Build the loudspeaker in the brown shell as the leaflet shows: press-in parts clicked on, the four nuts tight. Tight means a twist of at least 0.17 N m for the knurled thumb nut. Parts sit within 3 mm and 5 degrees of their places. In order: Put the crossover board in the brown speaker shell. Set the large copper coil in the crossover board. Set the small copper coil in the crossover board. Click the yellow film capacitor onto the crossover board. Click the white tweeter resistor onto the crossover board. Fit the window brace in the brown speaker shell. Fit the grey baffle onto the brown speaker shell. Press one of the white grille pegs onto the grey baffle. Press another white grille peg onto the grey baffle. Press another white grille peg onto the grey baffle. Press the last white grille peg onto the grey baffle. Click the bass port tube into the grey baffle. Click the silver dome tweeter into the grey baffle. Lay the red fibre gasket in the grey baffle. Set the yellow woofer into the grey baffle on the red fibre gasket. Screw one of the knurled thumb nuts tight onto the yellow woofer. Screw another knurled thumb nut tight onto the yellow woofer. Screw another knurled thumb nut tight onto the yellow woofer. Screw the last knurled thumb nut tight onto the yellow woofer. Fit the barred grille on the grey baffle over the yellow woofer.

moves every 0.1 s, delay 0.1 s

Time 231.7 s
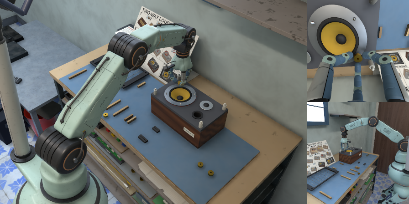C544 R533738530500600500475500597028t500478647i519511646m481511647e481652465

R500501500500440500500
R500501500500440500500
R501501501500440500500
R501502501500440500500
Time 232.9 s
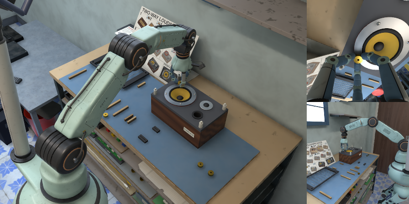C544 R533739531500600500423500437017t500484646i515509646m485507647e482653465

R500500499500525500500t500507497m511496495
R501500499500547500500i490494495
R501500499500558500500t500508496
R500500498500561500500t500509496i487494494m512494494
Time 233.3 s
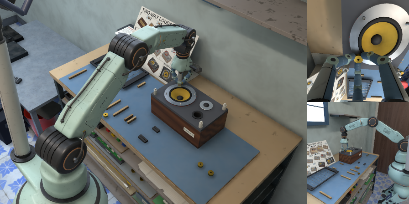C544 R533739531500600500402500479017t500484647i516508646m486508646e482653465

R499500498500560500500t500510495i486493493m513493493
R499500499499560500500i486493492
R499500499499561500500
R499500499500561500500
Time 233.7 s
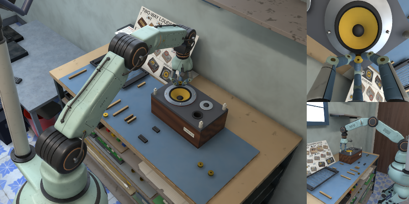C544 R533739530500600500416500554016t500485646i515508646m486507646e481653465

R498500499500561500500m514494493
R498500499500560500500
R498500500500560500500
R498500500500561501500
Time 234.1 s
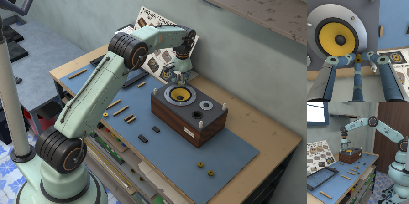C544 R533740530501600500502500600016t500485646i515509646m486508646e481652465

R498500501500560501500
R498500501500560500500
R499500501500559500500
R499500502500560500500
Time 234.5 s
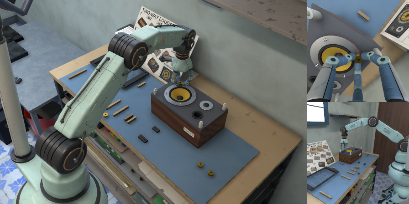C544 R533740530500600500572500570016t500485646i515509646m486508646e481653465

R499500502500560500500
R499500502500561500500
R500500502500560500500
R500500502500560500500
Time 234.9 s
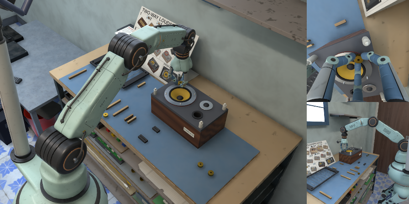C544 R532740530500600499597500477016t500485646i515509646m486508646e481653465

R501500502500561499500
R501500501500561499500
R501500501501560499500
R501500501501560500500
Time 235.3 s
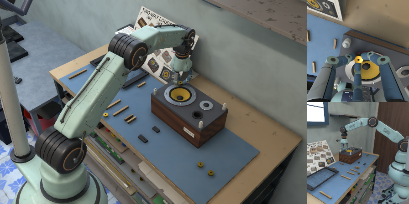C544 R532740530500600499542499409016t500485646i515508646m486508646e481653466

R501499500500560500500
R501500500500556500500t500507497i489495495m511495495
R501500500500536500500t500502499i496498498m504498498
Rt500499500i501501500m499500500
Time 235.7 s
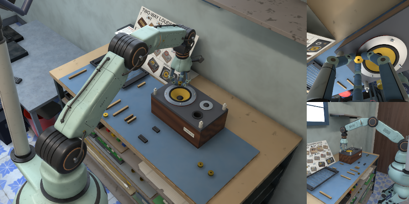C544 R533740531500600500462500408017t500485646i516509646m486508646e481653465

Rt500497500i502502500m497501500
Rt500496500i503502500m496502500
hold
Ri501500500
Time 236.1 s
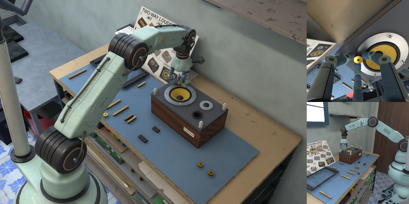C544 R533740531500600500457500410022t500482646i518510646m483509647e482653465

Rt500498500m499501500
hold
Ri500501500
Rt500499500
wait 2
R500497500500476500500
R500494500500451500500
R500495500500441500500
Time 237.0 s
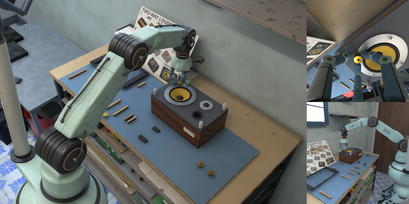C544 R533739531500600500471500404028t500478646i519511646m481511647e481653465

R499499500500440500500
R499500500500440500500
R499500500500440500500
R499500500500440500500
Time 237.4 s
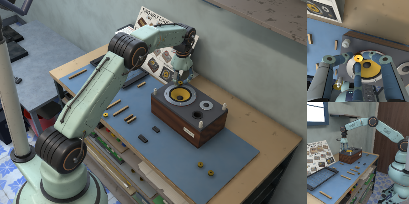C544 R533738531500600500556500417028t500478646i519511646m481511647e481653465

R500500500500440500500
R500500499500440500500
R500501499500440500500
R500500499500440500500
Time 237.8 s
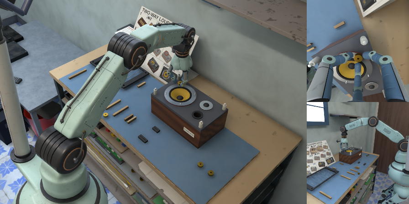C544 R532738530501600500600499491028t500478646i519511646m481511647e481652465

R500500500500440501500
R500500500500439501500
R501500500500440500500
R501500499500441500500
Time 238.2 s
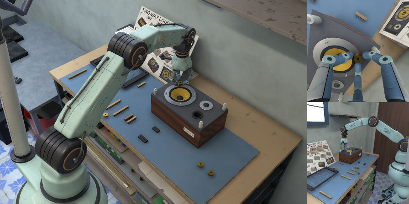C544 R532738530500600500568500573028t500478646i519511646m481511647e481652465

R500500499500440500500
R500500500500440500500
R501500500500439500500
R501500500500439500500
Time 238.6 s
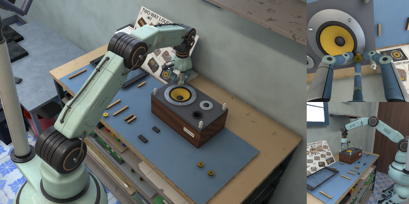C544 R533738530500600500497500600028t500478646i519511646m481511647e481652465

R501500500500440500500
R500501500500440500500
R500502501500441500500
R500503501500440500500
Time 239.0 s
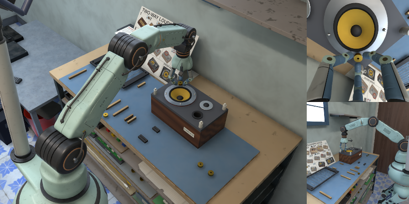C544 R533738530500600500414500551028t500478646i519511646m481511647e481653465

R500503501500440500500t500505500i497498500m505497500
R500502500500440500500
R500502500501443500500t500505500i497498500
R500501500501464500500t500505500i496498500m501500499
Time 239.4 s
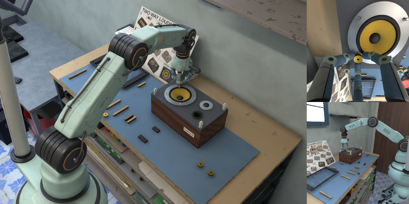C544 R533739530500600499406500465022t500482646i517510646m484509647e482653465

R500500500500487500500t500501500i500499500m502500499
Rt500504498i495496498m508496497
R500501500500500500500t500507496i491494495m512493494
Ri491494495
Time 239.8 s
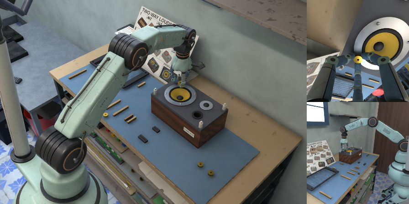C544 R533740530500600500422500437018t500484647i515510647m485508647e482653465

R501500500500504500500m510494495
R501500500500525500500
R501500500500547500500
R501500499500558500500t500508496i491494495m510492494
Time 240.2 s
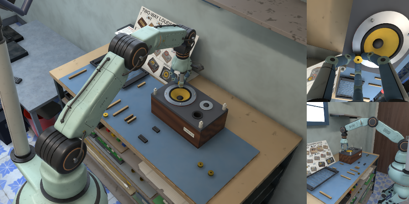C544 R533740530500600500409500458017t500484646i515509646m486509646e482653465

R500500499500560500500t500509496i489493494m511491494
R500500499500561500500t500510495i488492493m513490492
R500500499499560500500m513490493
R500499499499560500500
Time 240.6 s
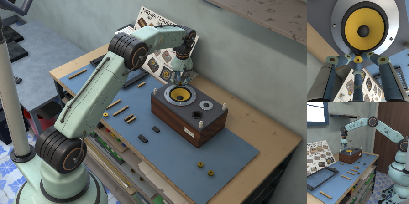C544 R533740530500600500410500545017t500484646i515509646m486509646e481653465

R499499499500560500500i488493494
R499500499500561500500
R499500499500561500500
R499500499500561500500
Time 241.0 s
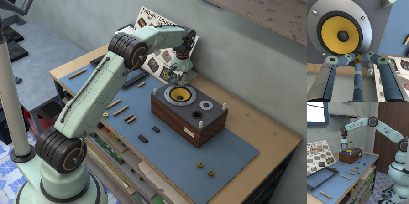C544 R533740530500600500479500598017t500484646i514509646m486508647e481653465

R499500500500560500500
R499500500500560501500
R498500500500561501500m512489492
R498500500500560500500
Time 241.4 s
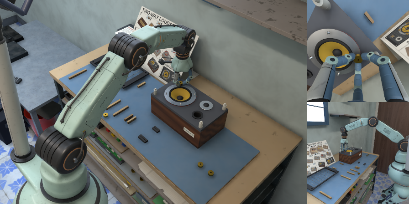C544 R533740530500600500563500577017t500484646i515509646m486508647e481653465

R498500501500560500500
R499499501500560500500
R499499501500560500500
R499500501500560500500
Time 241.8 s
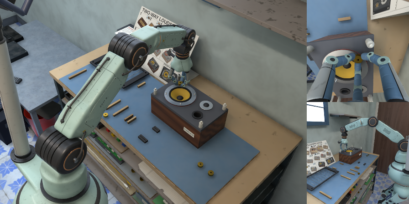C544 R533740530500600500600500499017t500484646i514509646m486508646e481653465

R499500501500561500500
R500500502500560500500
R500500502500559500500
R500499501501560500500i489491494m512489493
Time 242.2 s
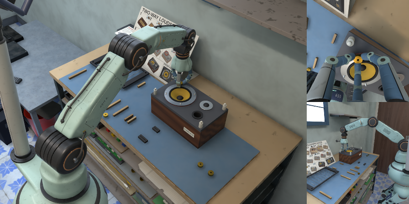C544 R533740530500600499561499421017t500484646i514509646m486508646e481653466

R500499501501560499500
R500500501500560499500
R501500501500557500500t500507497i492494495m509492495
R501500501500535500500t500503499i497498499m503497499
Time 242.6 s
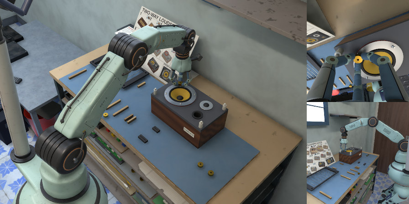C544 R533740530500600500477500403017t500484646i515509646m486508647e481653465

R501500501500513500500t500499500i501501500m499501500
Rt500497500i502502500m497501500
Rt500496500i503502500m497501500
hold
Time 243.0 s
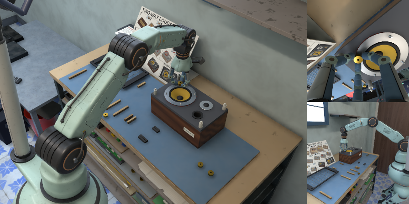C544 R533740531500600500457500410022t500482646i517511646m483510647e482653465

Ri501500500
Rm498501500
Rt500499500
hold
Ri501500500
Rt500499500
hold
R500499500500496500500
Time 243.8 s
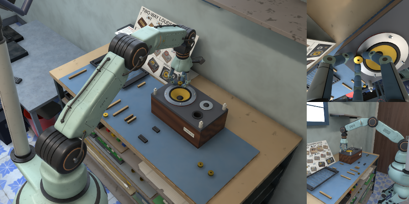C544 R533740531500600500458500409028t500478646i519511646m481511647e482653465

R500496500500476500500
R499494500500453500500
R499496500500442500500
R499498500500439500500
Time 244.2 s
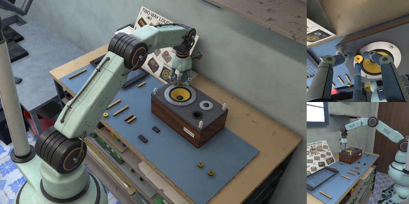C544 R533738531500600500503500400028t500478646i519511646m481511647e481653465

R499500500500440500500m500500499
R500500500500440500500
R500500500500440500500
R500500500500440500500
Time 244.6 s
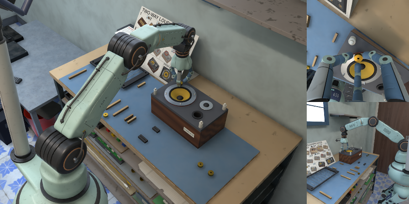C544 R533738531501600500580499440028t500478646i519511646m481511646e481652465

R499500499500440501500
R499500499500439501500
R500500499500439500500
R501501500500439500500
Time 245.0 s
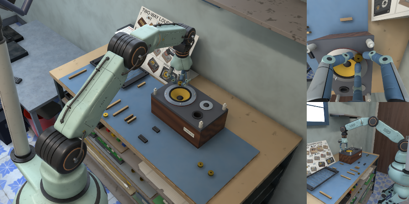C544 R532738530500600500597500525028t500478646i519511646m481511646e481652465

R501500500500440500500
R500500499500440500500
R500500499500440500500
R501500500500440500500
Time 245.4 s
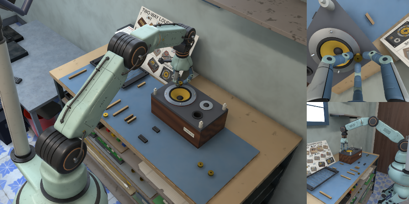C544 R532738530500600500541500591028t500478646i519511646m481511646e481652465

R501500500500439500500
R501500500500440500500
R500500500500440500500
R500500500500440500500
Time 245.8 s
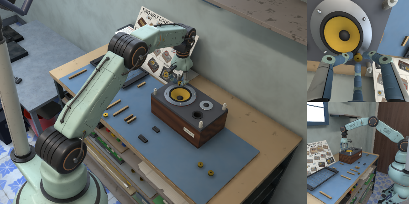C544 R533738530500600500464500593028t500478646i519511646m481511646e481652465

R500501500500439500500
R501502501500440500500
R501503501500439500500
R500504501500440500500t500504500i496498500m504498500
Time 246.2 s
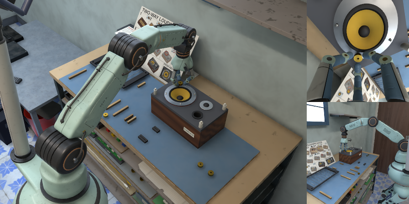C544 R533738530500600500402500520028t500478646i519511646m481511646e481653465

R500503500500440500500
R500502500500443500500t500504500i496498500
R500501500501465500500t500504500i496497500m504498500
R500500501501487500500t500504500i501500500m504498500
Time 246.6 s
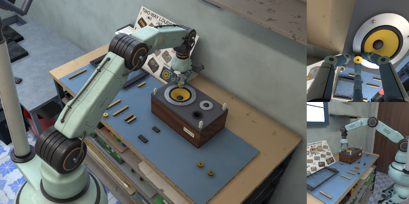C544 R533740530500600500419500441021t500482646i516510647m484509646e482654465

Rt500501500i498499499m501500500
Rt500504497i493496496m506497496
Rt500507496i488493494m510495494
Ri489493495m509495495
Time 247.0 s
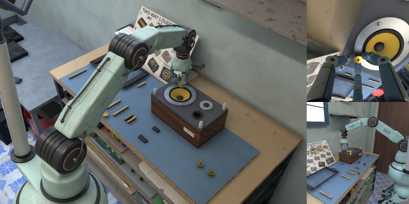C544 R533740531500600500423500437018t500484646i515509646m485509646e482653465

R500499500500513500500t500507497i489493494m510494495
R500499500500536500500i488494494
R500499499500553500500t500508497m511494495
R500499499500557500500t500508496i486495493m511493494
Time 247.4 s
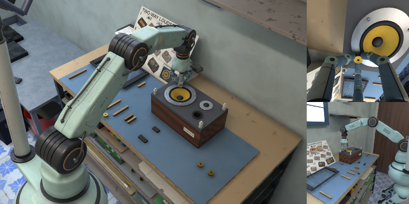C544 R533740530500600500406500467017t500484646i515508646m486509646e482653465

R500500500499559500500t500510495i485494492m513491492
R499500500499558500500t500511494i483493491m514490491
R499499500500558500500t500511495
R499499500500559500500
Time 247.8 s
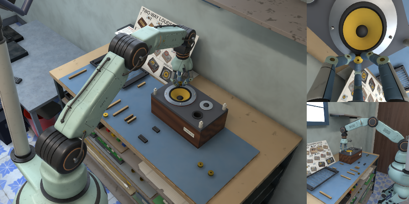C544 R533740530500600500414500550016t500484646i515507646m486508646e482653465

R499499500500558500500
R499499500500558500500
R499499500500558500500
R499499500500558500500
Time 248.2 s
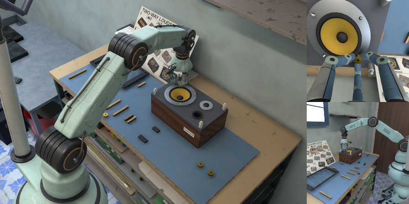C544 R533740530500600500482500598016t500484646i514507646m485508646e481653465

R499499500500559500500i484495492
R499499500500559500500
R499499500500558500500
R500499501500558500500
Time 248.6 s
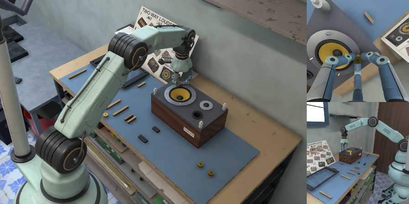C544 R532740530500600500564500577016t500485646i514508646m485508646e481653465

R500499501500558500500
R500499500500558500500
R500499500500558500500
R500499501500559500500
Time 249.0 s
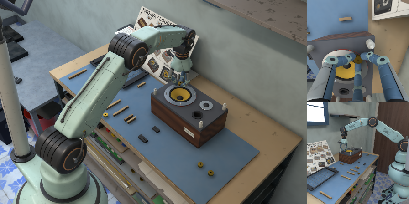C544 R533740530500600500600500502016t500485646i514508646m485509646e481653465

R500499501500555499500
R500499500500547499500i482496491m515488491
R500499500500543500500
R500499500500541500500i481498491m513486491
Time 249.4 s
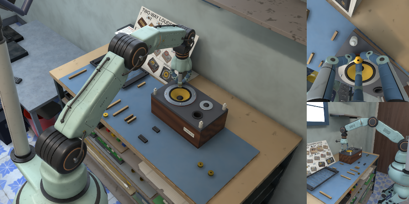C544 R533740531500600500574500432016t500485646i515506646m487511646e481653465

R500499500500541500500
R500499500500540500500i480500491m512484491
R500499500500540500500
R500499500500540500500i479501491m510482491
